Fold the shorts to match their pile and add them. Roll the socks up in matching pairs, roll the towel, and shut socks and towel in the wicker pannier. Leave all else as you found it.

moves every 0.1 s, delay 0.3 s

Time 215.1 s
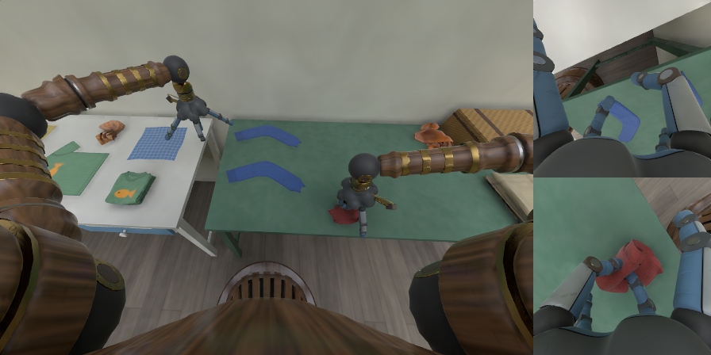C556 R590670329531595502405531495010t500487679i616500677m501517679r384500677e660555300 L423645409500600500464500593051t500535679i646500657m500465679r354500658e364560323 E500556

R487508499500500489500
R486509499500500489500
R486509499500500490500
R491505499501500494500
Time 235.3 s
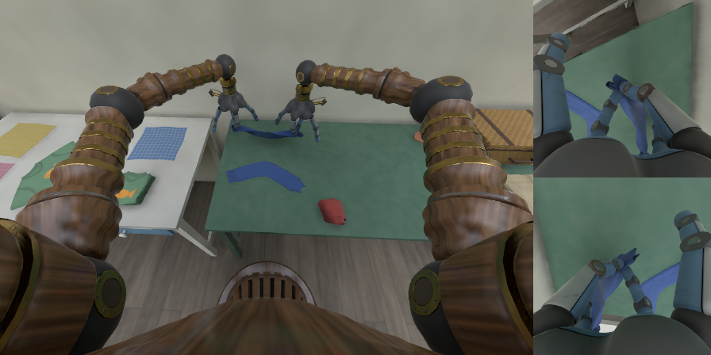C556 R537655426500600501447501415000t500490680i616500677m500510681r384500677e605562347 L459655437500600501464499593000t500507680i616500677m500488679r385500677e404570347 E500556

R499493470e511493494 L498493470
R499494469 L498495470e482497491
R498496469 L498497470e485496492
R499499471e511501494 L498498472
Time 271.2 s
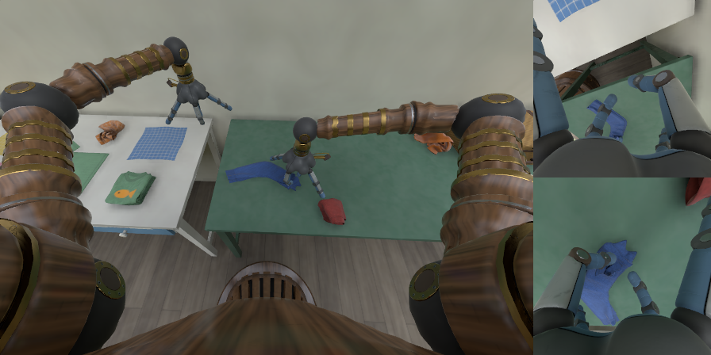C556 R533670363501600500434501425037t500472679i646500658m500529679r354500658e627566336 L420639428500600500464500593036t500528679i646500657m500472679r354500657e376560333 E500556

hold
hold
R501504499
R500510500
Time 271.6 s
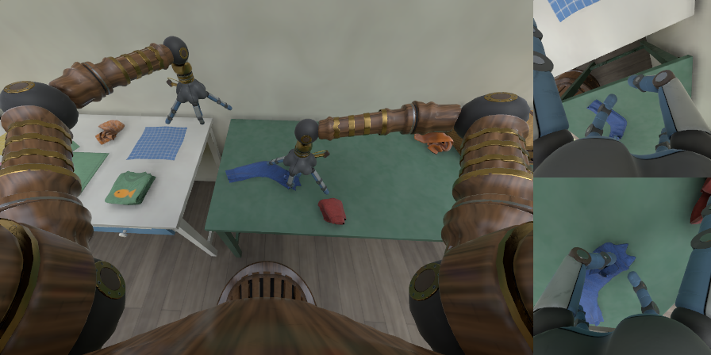C556 R534671363500600499448500415037t500472679i646500658m500529679r354500658e628565335 L420639428500600500464500593036t500528679i646500657m500472679r354500657e376560333 E500556

R500513501
R500513501
R500512501501500501500
R500511501
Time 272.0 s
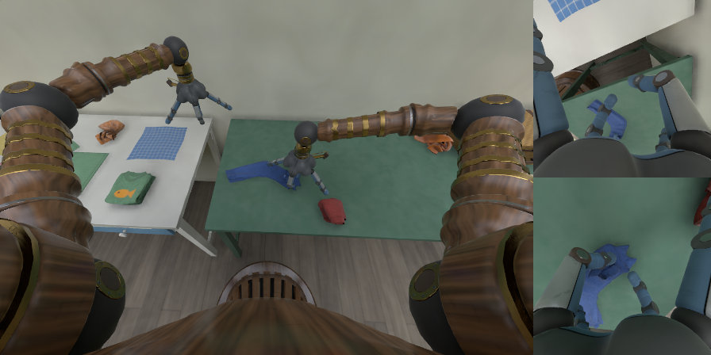C556 R534674363500600500448500415037t500472679i646500658m500529679r354500658e628567335 L420639428500600500464500593036t500528679i646500657m500472679r354500657e376560333 E500556

R500506500
R500502499
hold
hold
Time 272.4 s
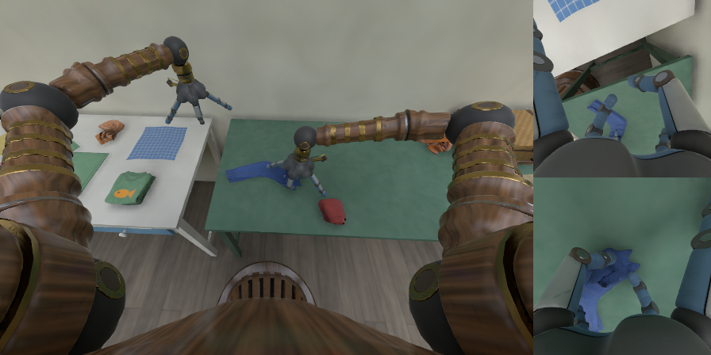C556 R534679364500600500448500415037t500472679i646500658m500529679r354500658e627571335 L420639428500600500464500593036t500528679i646500657m500472679r354500657e376560333 E500556

hold
R501500499
R501501499
R500502499
R500502499
R500502499
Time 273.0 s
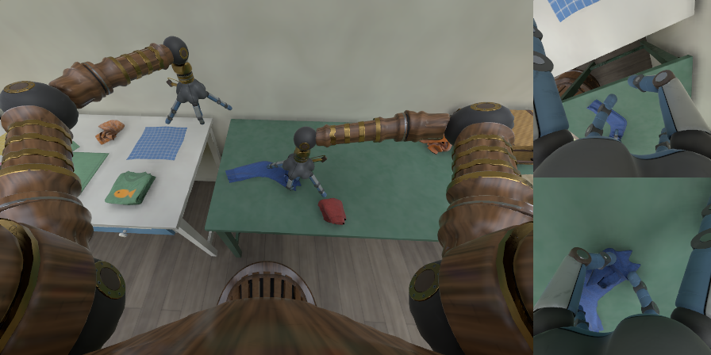C556 R534680364500600500448500415037t500472679i646500658m500529679r354500658e627571335 L420639428500600500464500593036t500528679i646500657m500472679r354500657e376560333 E500556

R501502499
R501502499
hold
Rm499501500
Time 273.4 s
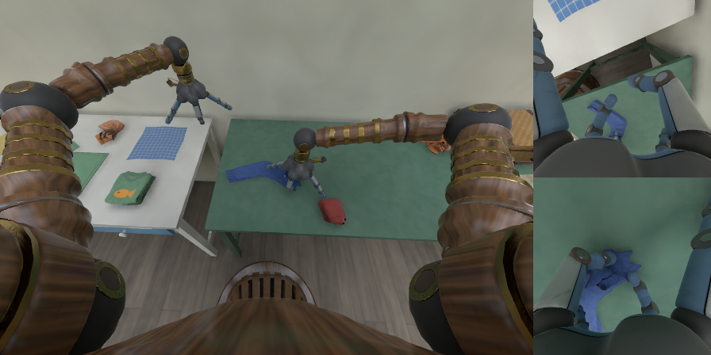C556 R534681364500600500448500415037t500472679i646500658m501528679r354500658e627572335 L420639428500600500464500593036t500528679i646500657m500472679r354500657e376560333 E500556

hold
Rt500499500
R500502499t500499501
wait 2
Rt500501501m500500501
Rt500504501m500496501
Rt500505500
R501501499t500505500m500495500
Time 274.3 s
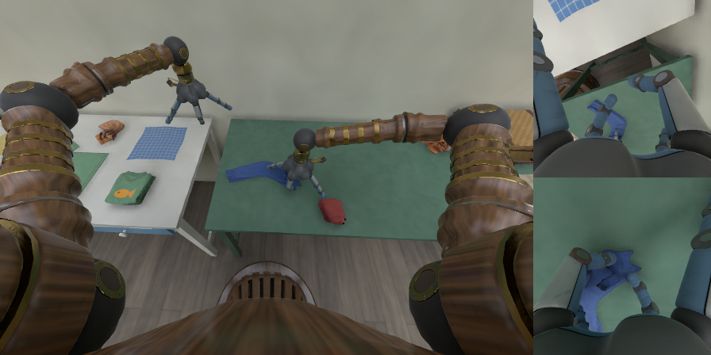C556 R534681364500600501448500415036t500472679i646500658m500528678r354500658e627572336 L420639429500600500464500593036t500528679i646500657m500472679r354500657e376560333 E500556

Rt500505500m500495500
Rt500505500m500495500
R500501498t500505500m500495500
R500502498t500505500m500495500
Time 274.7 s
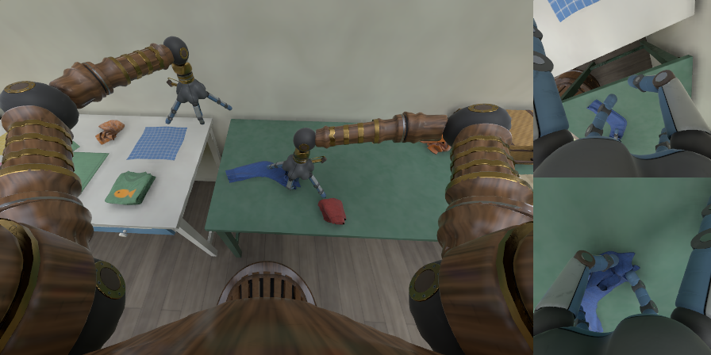C556 R534681364500600500448500415027t500478679i646500658m500524679r354500658e627572336 L420639429500600500464500593036t500528679i646500657m500472679r354500657e377560333 E500556

Rt500504500m500496500
R501501499t500504500m500496500
Rt500504500m500496500
R501502499t500504500m500496500
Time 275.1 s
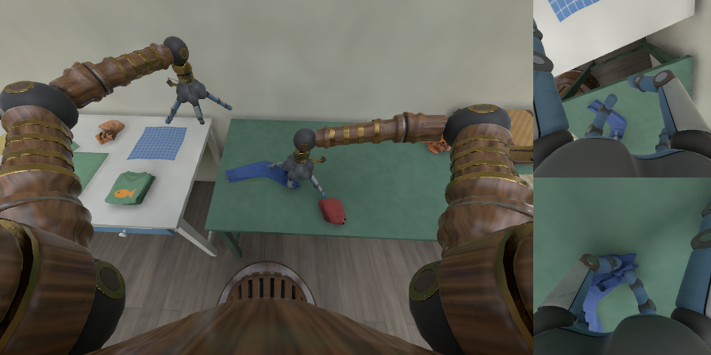C556 R534681364500600500448500415012t500485678i646500658m500517678r354500658e627572336 L420639429500600500464500593036t500528679i646500657m500472679r354500657e377560333 E500556

Rt500504500m500496500
Rt500504501m500496501
Rt500504501m500496501
Rt500502499m500497499
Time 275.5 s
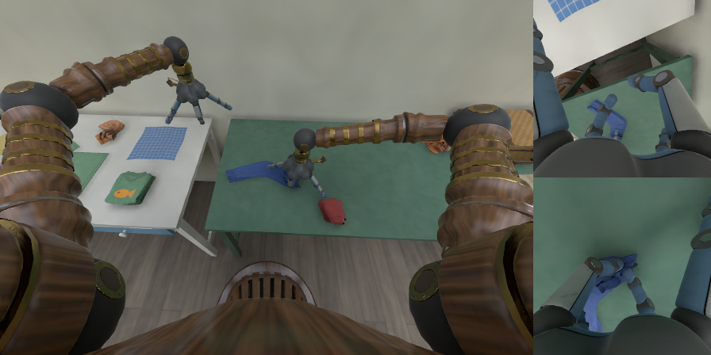C556 R534681364500600500448500415003t500490678i646500658m500513678r354500658e627572336 L420639429500600500464500593036t500528679i646500657m500472679r354500657e377560333 E500556

Rt500507496i498500502m500490495r502500502
Rt500512493i494500505m500484491r507500506
R501502499i492500507m500483491
Rt500513493i492500507r508500507
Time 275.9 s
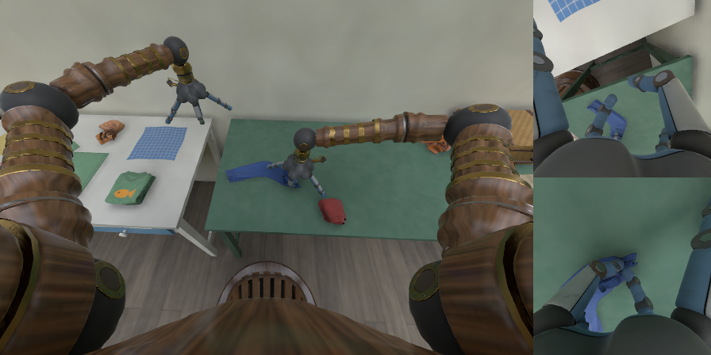C556 R534681365500600500448500415000t500492680i646500658m500511680r354500658e627572336 L420639429500600500464500593036t500528679i646500657m500472679r354500657e377560333 E500556

Ri492500506r508500506
Ri492500506r508500506
Ri492500505r506500504
Ri493500505r502500501
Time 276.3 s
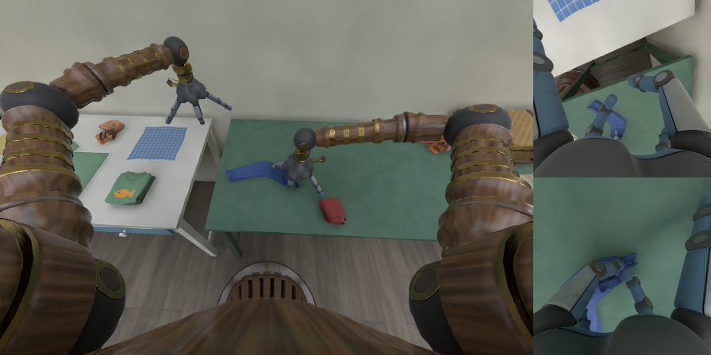C556 R534681364499600500448500415000t500492680i639500664m500511680r361500664e627572336 L420639429500600500464500593036t500528679i646500657m500472679r354500657e377560333 E500556

Ri495500503
Ri495500503
Ri499500501
Ri498500501
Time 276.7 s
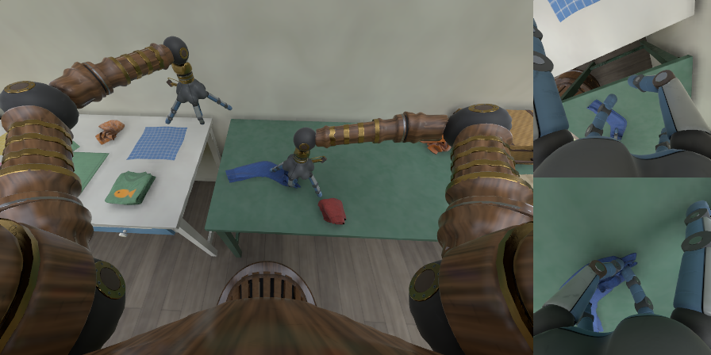C556 R534681364499600500448500415000t500492680i629500671m500511680r373500672e627572336 L420639429500600500464500593036t500528679i646500657m500472679r354500657e377560333 E500556

Rr495500497
Ri499500500
Ri499500501
Ri497500501
Ri498500501
Ri501500499
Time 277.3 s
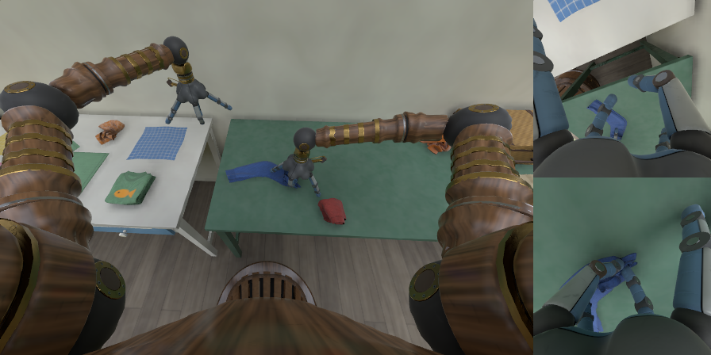C556 R534681364499600500448500415000t500492680i624500674m500511680r374500673e627572336 L420639429500600500464500593036t500528679i646500657m500472679r354500657e377560333 E500556

R501503498i498500501
hold
Ri497500501
Ri498500501
Ri498500501
R500502499i497500501
R500498499i498500501
